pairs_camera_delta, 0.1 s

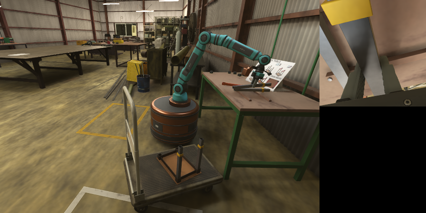R 811 -180 1438, -25 90 35, -2 35 -93, 25. Base. Camera 1214, 1 -91 -40

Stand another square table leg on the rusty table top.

position x=-58 y=-4 z=-22 rotation rx=-4.6 ry=+3.2 rz=-6.1 grip=-25 | base forward=+0 left=+0 turn_left=+0.0
